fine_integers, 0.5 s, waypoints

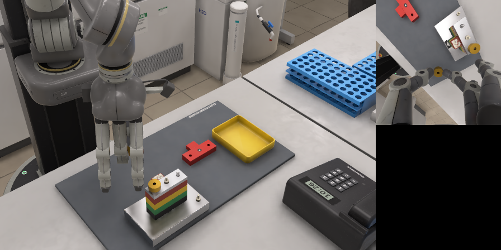R 606 -45 145, 0 0 -100, 88 -48 0, 19, tips 0 -22 175, 30 94 176, 0 20 177, -30 95 176. Base. Camera 1232 -297 769, -64 41 -65, 53 85 2
60568,-4454,14497,26972,16078,-30,1870,0,-2235,17466,3034,9438,17616,0,1965,17691,-3034,9498,17633,0,0,0

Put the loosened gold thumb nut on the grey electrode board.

59834,-4940,5582,30557,7176,85,414,0,-1194,17094,3034,9405,17630,0,123,16997,-3034,9462,17649,3,0,0
